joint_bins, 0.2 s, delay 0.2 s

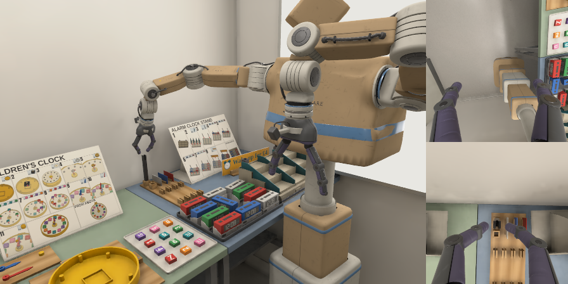R joints 100 66 -124 54 -66 -1 -106, 354 -721 188, 4 -34 -94, -99 -11 0, 29, tips 0 -23 146, 0 23 146. L joints 118 23 -100 105 -84 25 -99, 368 179 338, 0 0 -100, 0 -100 0, 126, tips 0 75 146, 0 -74 147. Torso joints 665. Base. Camera 919 610 636, -57 -77 -29, -80 60 -3

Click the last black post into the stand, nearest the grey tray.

113 124 129 123 140 132 132 59 128 128 128 128 128 128 128 128 128 128 128 128 128 255 128 128 128 128 128 128 128 128 128 128
